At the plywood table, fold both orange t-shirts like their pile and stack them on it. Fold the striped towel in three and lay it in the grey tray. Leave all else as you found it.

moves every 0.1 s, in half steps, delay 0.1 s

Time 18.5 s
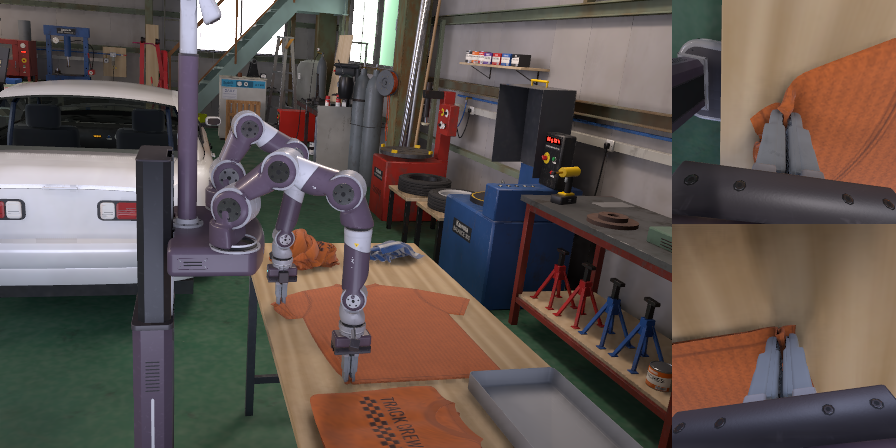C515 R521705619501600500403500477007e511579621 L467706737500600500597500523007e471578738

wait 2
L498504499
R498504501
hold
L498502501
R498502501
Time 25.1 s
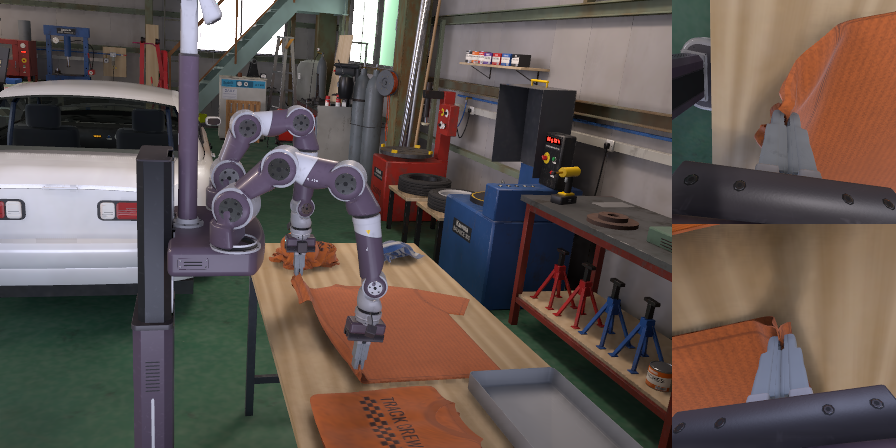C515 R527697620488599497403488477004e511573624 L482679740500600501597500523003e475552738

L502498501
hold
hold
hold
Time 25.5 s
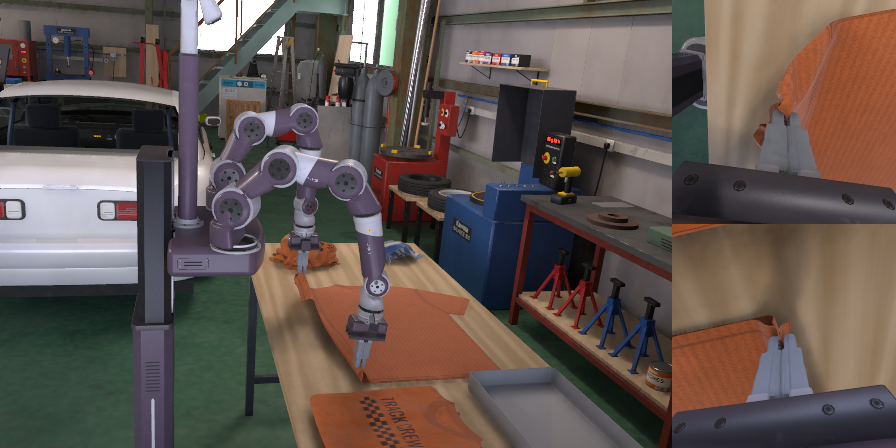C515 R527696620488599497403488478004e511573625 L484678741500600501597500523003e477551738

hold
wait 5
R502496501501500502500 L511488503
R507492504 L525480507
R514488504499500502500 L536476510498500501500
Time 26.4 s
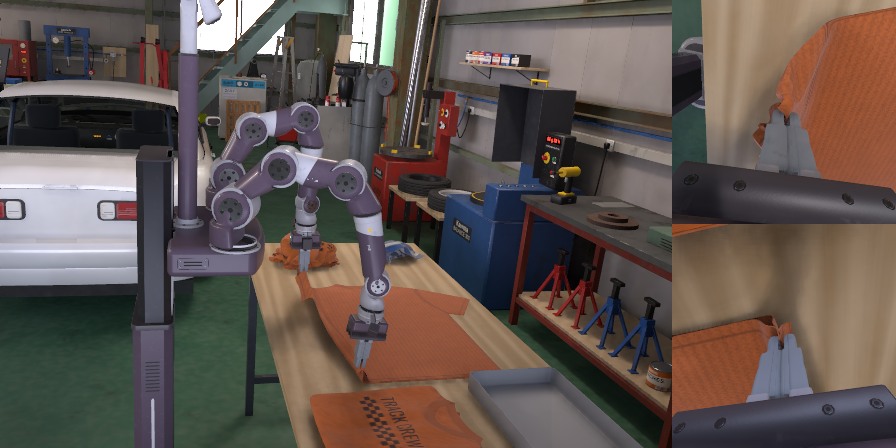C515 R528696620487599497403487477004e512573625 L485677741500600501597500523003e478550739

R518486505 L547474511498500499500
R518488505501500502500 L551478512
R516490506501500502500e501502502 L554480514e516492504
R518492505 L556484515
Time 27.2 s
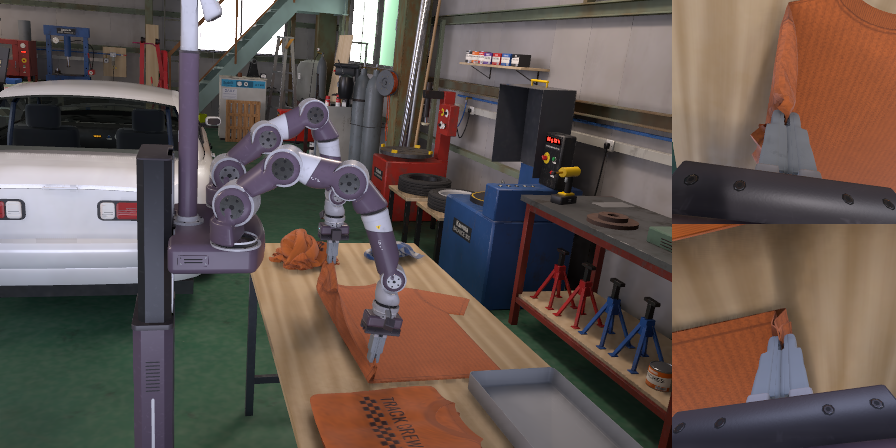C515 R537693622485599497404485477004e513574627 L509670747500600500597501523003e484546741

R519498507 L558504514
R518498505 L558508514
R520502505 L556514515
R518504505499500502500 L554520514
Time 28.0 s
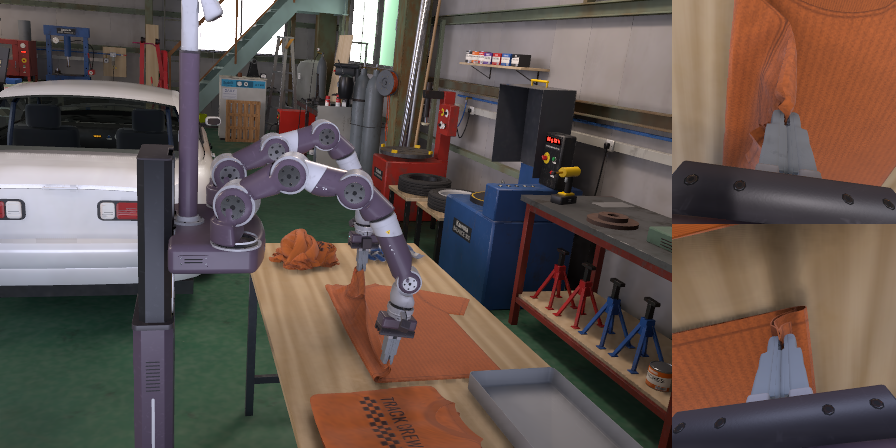C515 R546695625484599496404483478004e516579629 L535678753499600500597501523003e494562743

R514512504 L538542510
R511514503 L534548509
R509514502501500502500 L529552506
R507516502 L520556505
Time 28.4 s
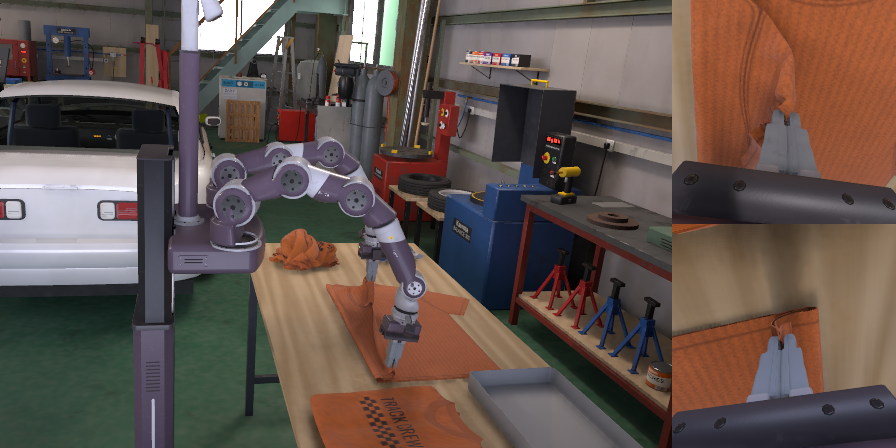C515 R549698625483599496404483478004e518584630 L543688755499600500597501523003e498576744

R502516501 L514556504
R500514500 L507548502499500498500
R500510500 L502536499
L500518500
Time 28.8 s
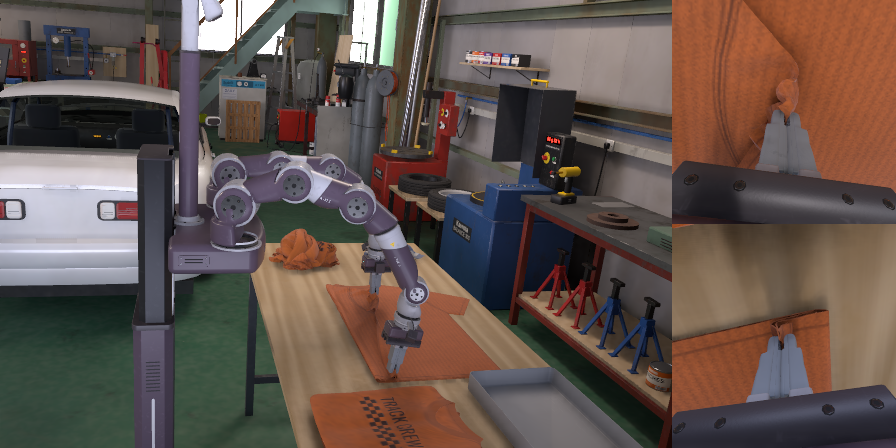C515 R550701626483598496404482478004e518588630 L546699756499600500597501523003e500589744

hold
hold
hold
R505500503498500501518 L502500501500500500518
R511502503500500500524 L509502504500500500523
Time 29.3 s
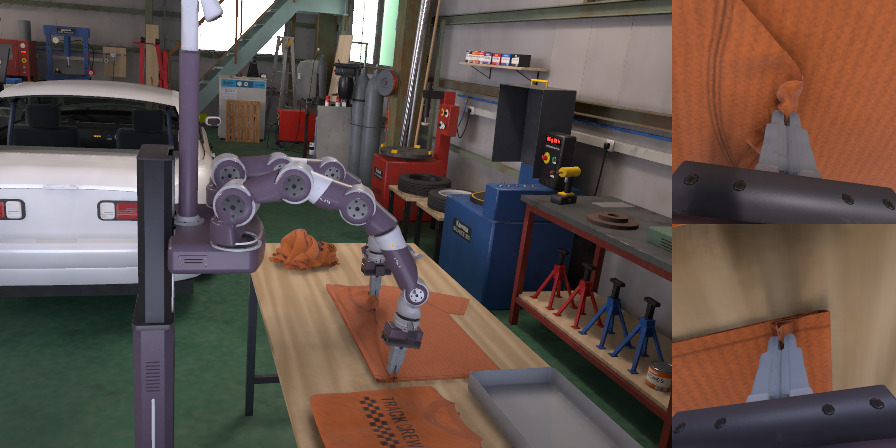C515 R550702626483598496404483478004e519589630 L547701756500600500597500523003e500592744

R514502504501500498500 L514502504
R514500504501500496500 L511500503500500500503
R514498504500500494500 L511498503
R514496504502500491505 L511498503500500500503
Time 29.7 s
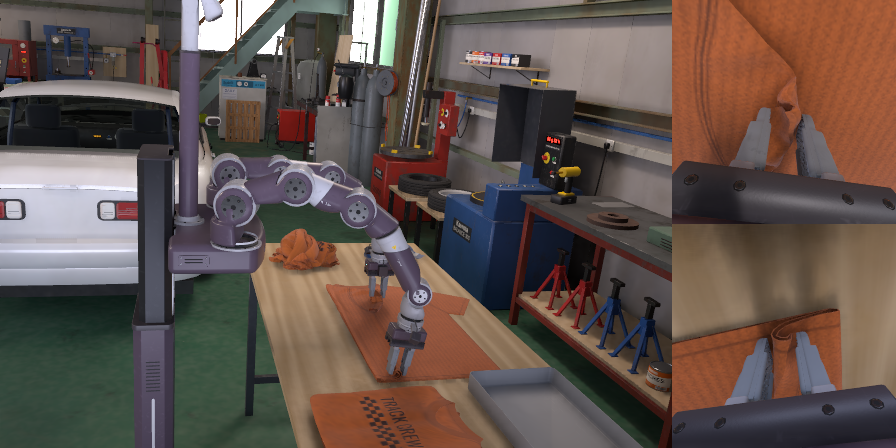C515 R554703626484599496404484478028e519591630 L550702756500600500597500523029e500596744

R516496506502500491500 L511496503
R516496504500500494500 L509496504499500498500
R516496504500498494500 L509496502
R514496504502498493500 L507496502
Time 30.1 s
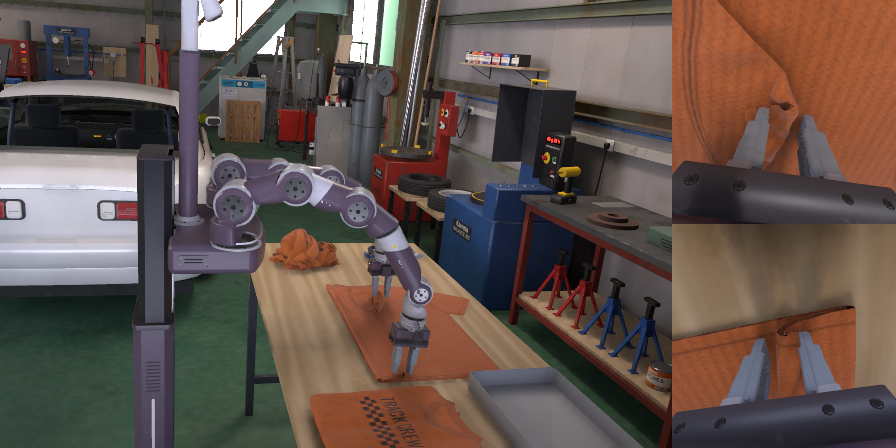C515 R557702627489599497403489478033e519591631 L552701757500600500597500523032e500599744

R507496504 L504496501
R501498502501500498503 L498498501500500500503
R498498501
hold
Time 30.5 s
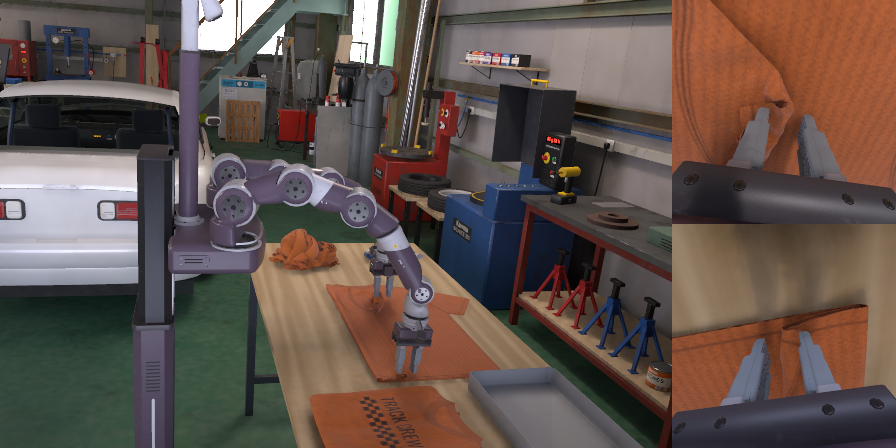C515 R560702628493600498403492477036e519591631 L554701757500600499597500523036e500601744

L498498501
hold
hold
R504476501501502496503 L498474501500500500503
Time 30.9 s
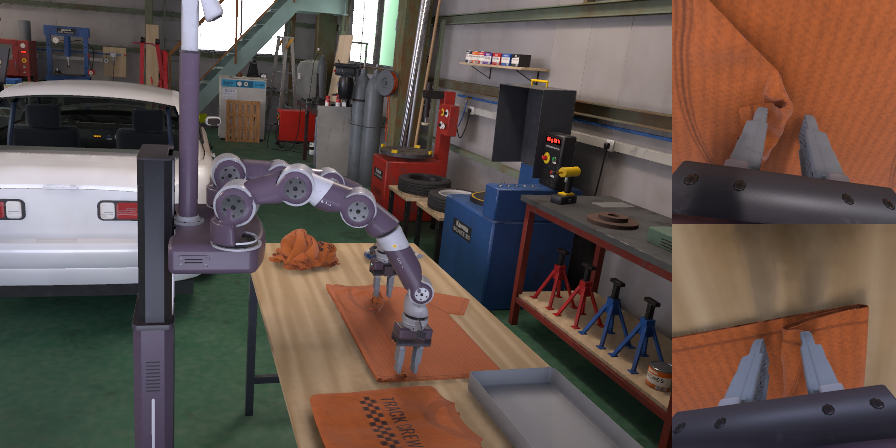C515 R560702628493600498403493477036e519591630 L554701757500600499597500523035e500601744

R511452503502502491505 L498452501500500500505
R511440503502506491500 L496440499500496500500
R507438504502510491500 L493438498500490500500
R503442503501518496500 L491442498500482500500
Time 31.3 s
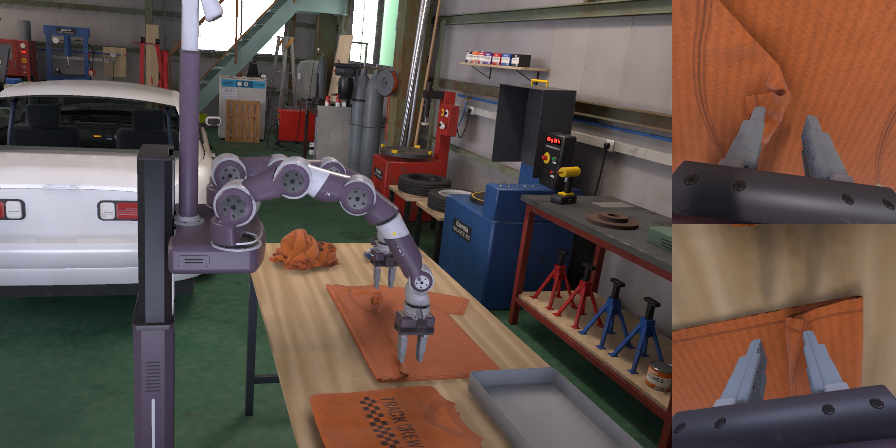C515 R562692628499600499402499480041e518583630 L554692757500600500597500525040e501592744

R499448502500526500500 L485448498500474500500
R497450503500528500500 L478454496500472500500
R493454504500528500503 L472456496501472502503
R491458505500528500500 L465462494501472502500
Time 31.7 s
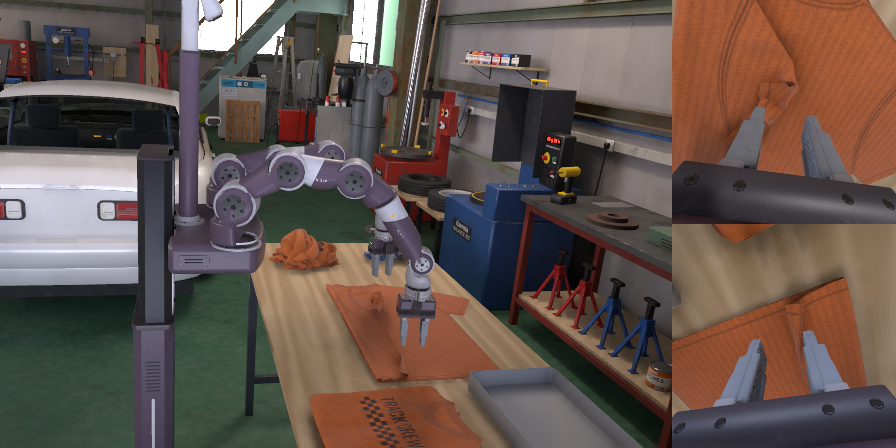C515 R562681629500600499400500499041e515573631 L551681757501600500590499543040e499579744

R489464505500526500500 L460466491498472501504
R485472504501526502500 L454472491498474501500
R483478505501526502500 L450480492501474502500
R483486505500522500500 L458488493501478502500
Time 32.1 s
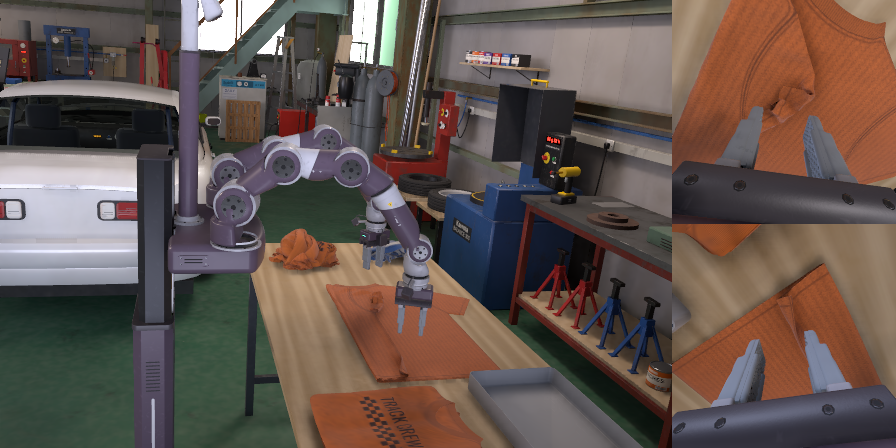C515 R560674630500600499402500520044e513566632 L542674755501600500579499561044e496566743

R486494502500516500500 L467494495500484500500
R492498500500508500500 L480498497
L491500498499498502500
R498498501
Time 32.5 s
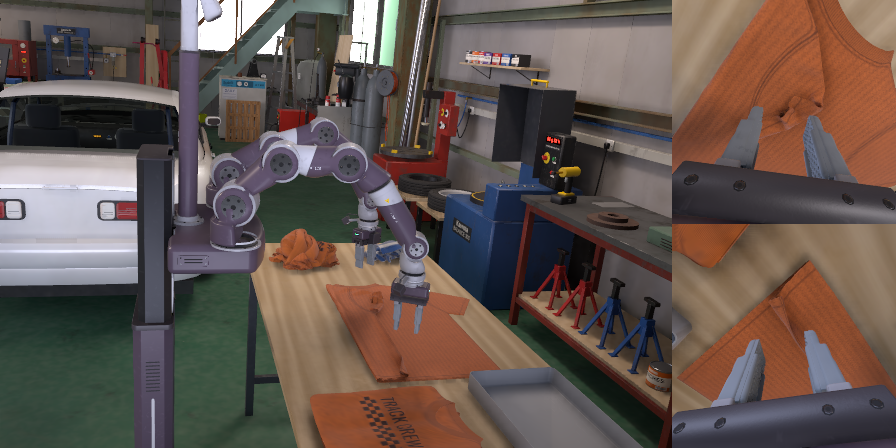C515 R558673630500600499404500529044e511564632 L536673754501600500573499568044e493561743

L498498501500500500500
hold
hold
hold
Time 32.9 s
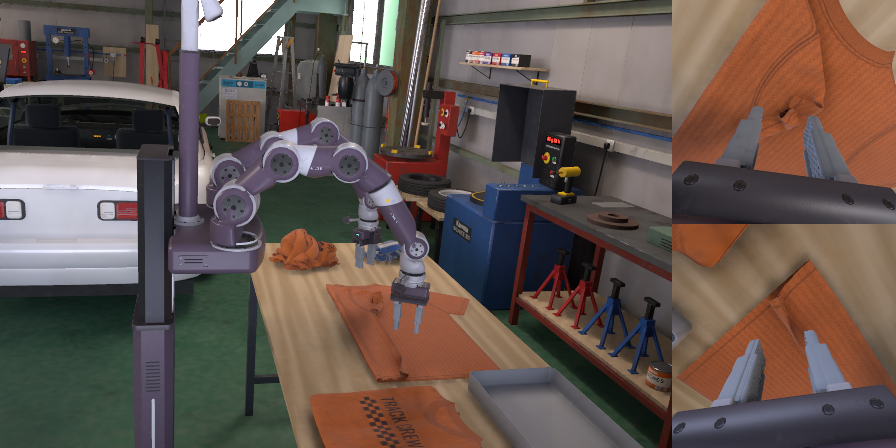C515 R558673631500600499404500529044e511563632 L536673754500600500573500569044e493561743

B506499500
B517496500
B529493501
B539491501
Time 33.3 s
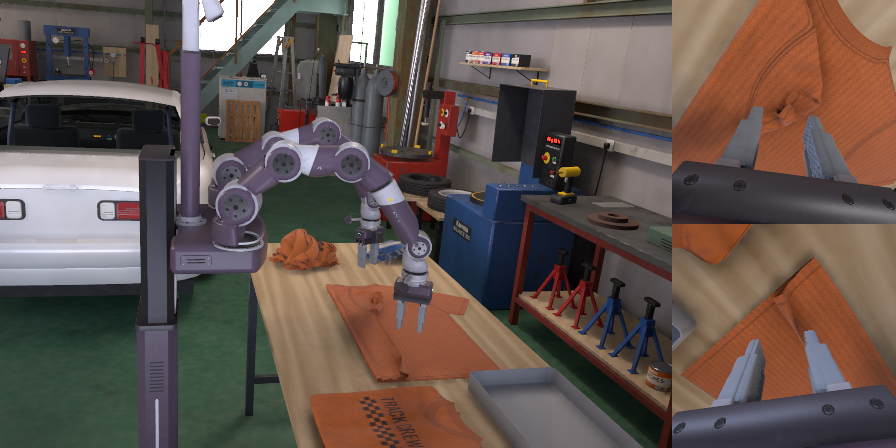C515 R562673631500600499404501529044e515564632 L540673754501600500573499568044e497561743

B547490501
B552489501
B553488501
B551488501
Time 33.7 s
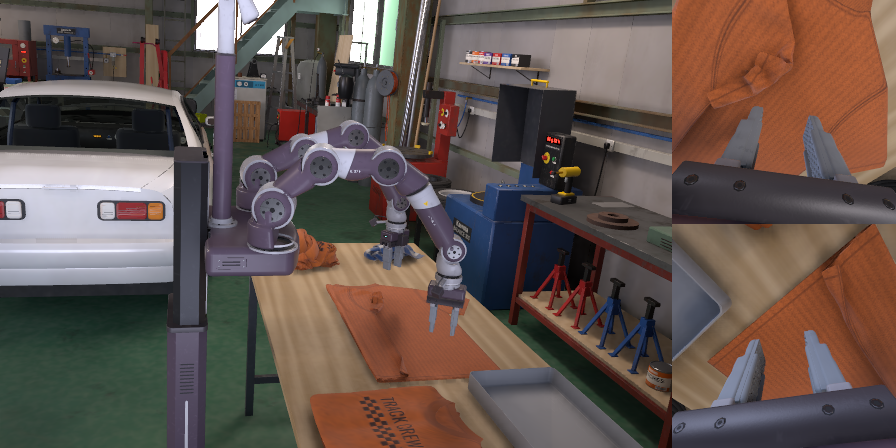C515 R585674631500600499404500529044e535564632 L563674755500600500573500569044e516562743

B546490501
B539492501
B530493501
L494496502 B519496501
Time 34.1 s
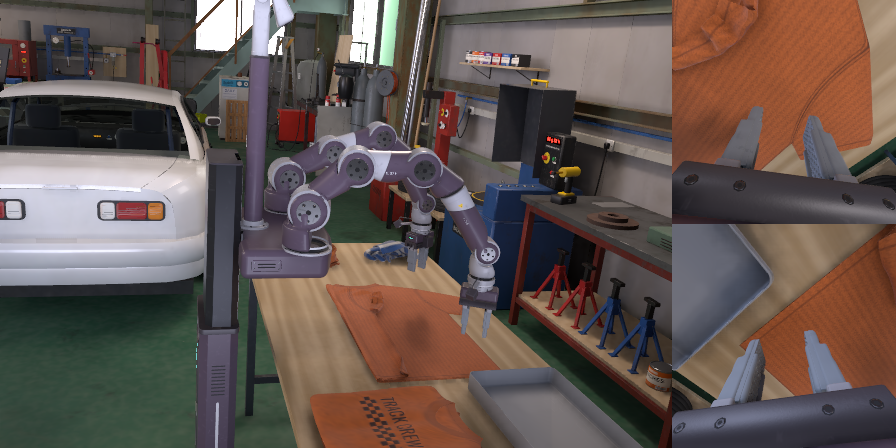C515 R605674632500600499404500528044e556563633 L582674755500600500572500569044e537561743

hold
hold
B500500500
R500498506500496500500 L499498504499494496500
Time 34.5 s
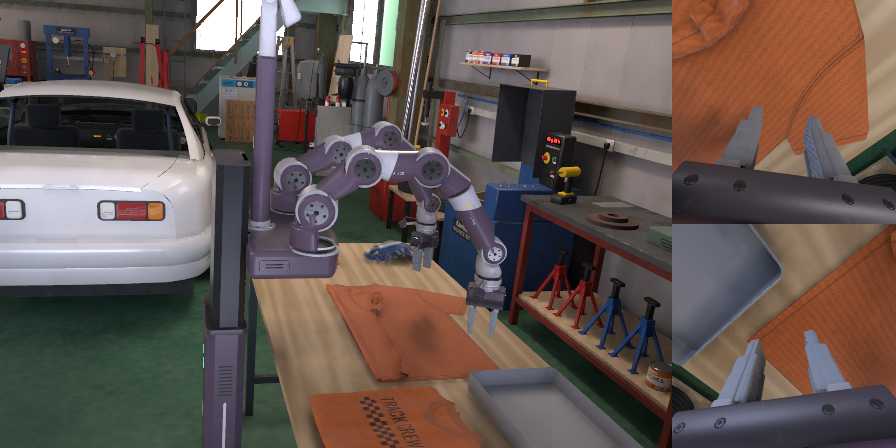C515 R607673632500600499404500528044e561563633 L585673755500600500572500569044e542561744

R508504512500494500500 L509502508496486495500
R509504516500492500500 L512504511496480493500
R507498517500488500500 L510502512495476491500
R505498517500488500500 L508500512497474490500
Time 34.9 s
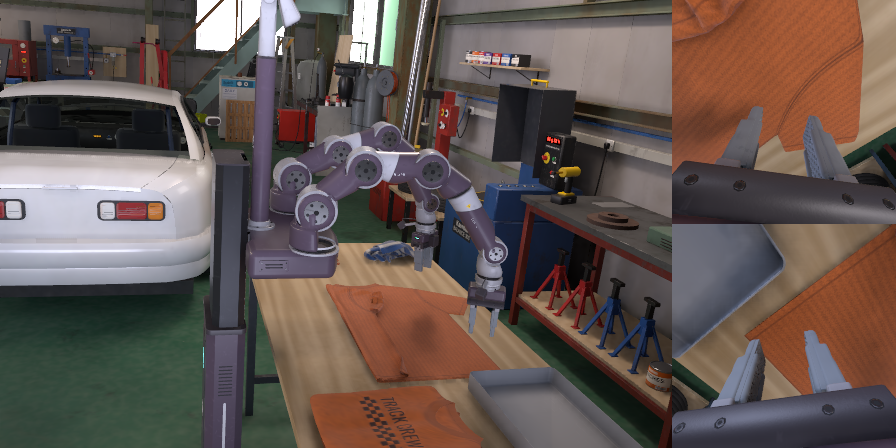C515 R609674635500600499403500523044e562564634 L587674757505600498564499577044e542561745

R504502515500488500500 L512500513497472488500
R506504515500488500500 L520502513495472489500
R511504516501488498500 L525506514495474489500
R513506515502488499500 L527506515495474489500
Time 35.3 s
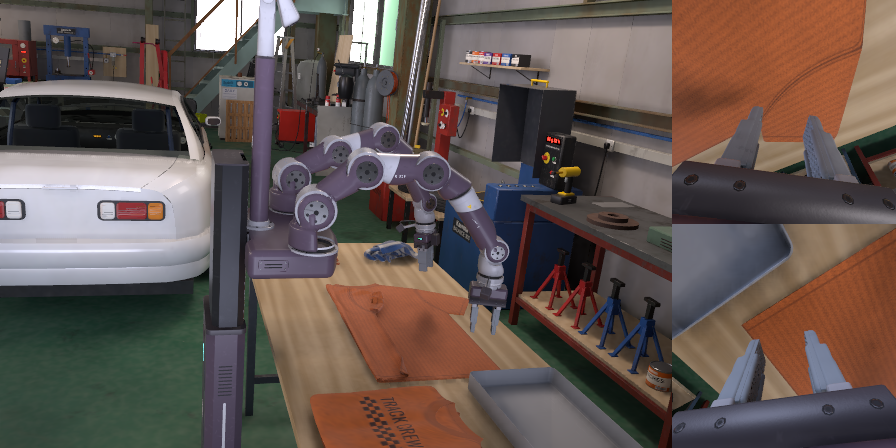C515 R611674638500600499401500514044e563566636 L591674760513599497546497589044e541562748

R512508513500490500497 L527508515495474491500
R512508511500490500500 L529508514497474488500
R514508511500488500500 L531508512497474488500
R515508508501488498500 L534508511495474489500
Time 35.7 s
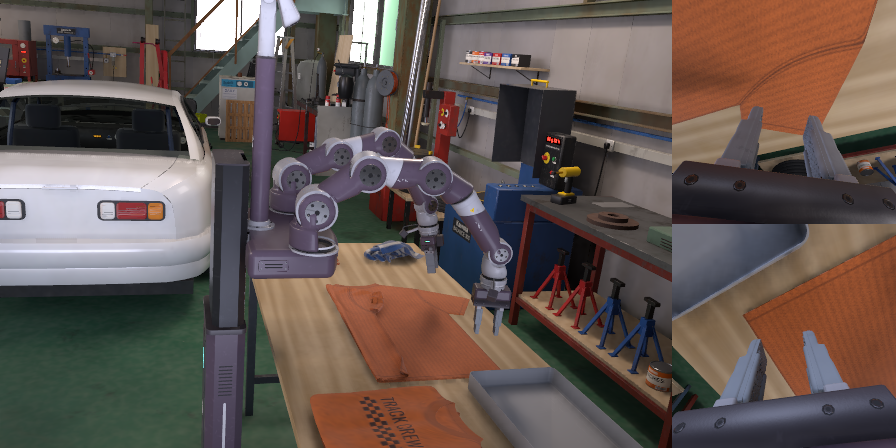C515 R614677641499600500400499505041e564569638 L597677763521598497527497596044e542566750

R515512508501488498500 L537510512495474489500
R515514508500488500500 L537512512497474488500
R516514506500488500500 L536516510497474488500
R518524505499486498500 L541524511497474490500
